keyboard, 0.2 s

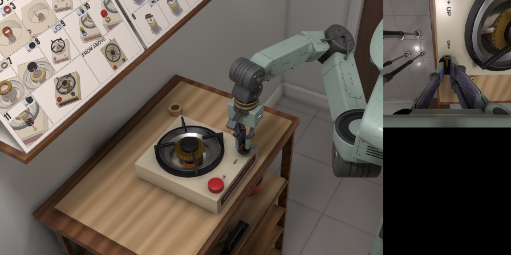R 81 1049 1028, -2 100 1, -83 -2 55, 11. Base. Camera 1172, -5 69 72, 100 7 0

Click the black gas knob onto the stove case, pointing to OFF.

> a1 r20 w1 j1 x11
